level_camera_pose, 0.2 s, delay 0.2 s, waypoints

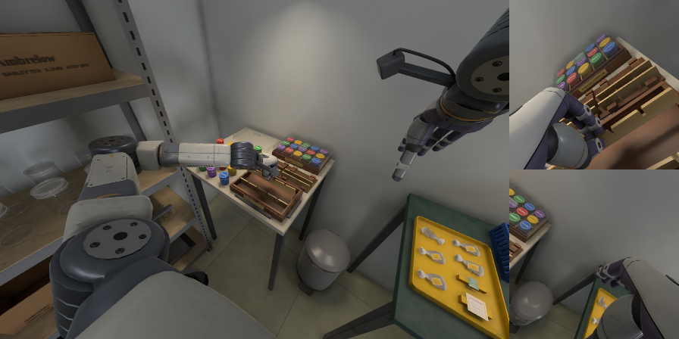R 301 208 275, 0 100 0, 64 0 77, 96, tips 15 -12 123, 21 106 124, 4 106 125, -13 107 122, -28 104 102. L 61 465 502, 11 98 14, -61 18 -77, 0, tips 14 -41 123, 22 -53 125, 5 -53 124, -10 -40 61, -19 -34 61. Base. Camera 544, 0 65 76, 100 0 0
R575552319500600500564500577096t500500500i500500500m500500500r500500500l500500500 L515616375511598514439518423000t500500500i500500500m500500500r500500500l500500500 B500500500

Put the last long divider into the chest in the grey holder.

L515617375506598516438517423000t507463477i497519490m499517489l501500500
